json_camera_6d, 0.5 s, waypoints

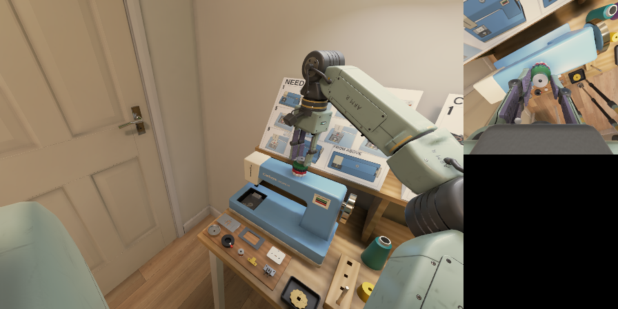R 212 6 559, 0 87 50, 40 46 -79, 36. Base. Camera 590, 0 -87 -50
{"arm": {"position": [0.212, 0.006, 0.559], "rotation": [0.916, -0.198, 0.348, 0.401, 0.461, -0.792], "gripper": 0.036}, "base": [0.000, 0.000, 0.000]}

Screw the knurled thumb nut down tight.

{"arm": {"position": [0.213, 0.007, 0.560], "rotation": [0.417, -0.453, 0.788, 0.909, 0.211, -0.360], "gripper": 0.000}, "base": [0.000, 0.000, 0.000]}
